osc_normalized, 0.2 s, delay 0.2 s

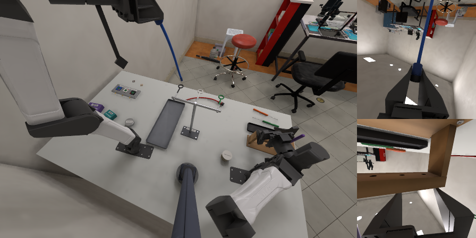R 274 -328 913, 96 23 -16, -26 93 -25, 75. L 252 160 1324, 77 -61 -16, 62 79 -3, 21. Camera -92 17 1432, 52 13 -84, 25 -97 0

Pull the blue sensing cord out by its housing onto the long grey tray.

[0.000, 0.000, 0.000, 0.000, 0.000, 0.000, -1.00, 0.102, 0.133, -0.137, 0.017, 0.138, 0.169, 0.71]
